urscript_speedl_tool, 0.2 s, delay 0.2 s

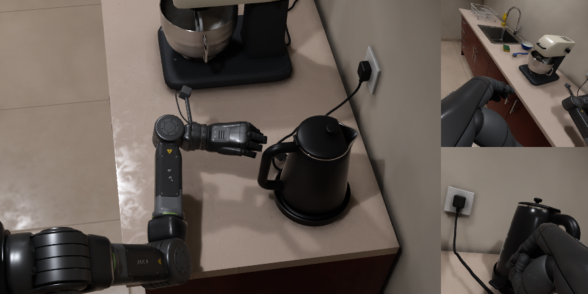R 134 1341 1061, 72 65 26, 70 -64 -32, 0, tips 21 44 80, 18 48 124, 6 44 74, -10 40 66, -22 39 60. L -538 1061 927, 79 60 -8, -9 -2 -100, 96, tips 15 12 123, 21 -106 124, 4 -106 125, -13 -107 122, -28 -104 102. Camera 1445, 2 79 61, 100 -3 0

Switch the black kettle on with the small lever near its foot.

speedl(in_tool([-0.017, -0.017, 0.090, -0.06, -0.08, -0.04]), a=5) # right
rq_move(254) # right
set_thumb([0.000, 0.000, 0.000]) # right
set_index([0.000, 0.000, 0.000]) # right
set_middle([0.000, 0.000, 0.000]) # right
set_ring([0.000, 0.000, 0.000]) # right
set_little([0.000, 0.000, 0.000]) # right
speedl(in_tool([0.000, 0.000, 0.000, 0.00, 0.00, 0.00]), a=5) # left
rq_move(0) # left
set_thumb([0.000, 0.000, 0.000]) # left
set_index([0.000, 0.000, 0.000]) # left
set_middle([0.000, 0.000, 0.000]) # left
set_ring([0.000, 0.000, 0.000]) # left
set_little([0.000, 0.000, 0.000]) # left
